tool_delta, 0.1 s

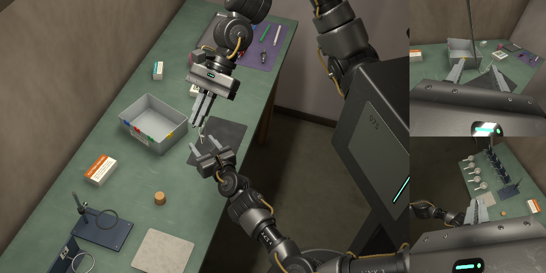R -20 716 646, -39 68 -62, -84 0 53, 5. L -11 1013 819, -45 17 88, 89 0 46, 56. Camera 1169, 0 77 64, 100 0 0

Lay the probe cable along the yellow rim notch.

R499501499500500500499 L500501506500500500497
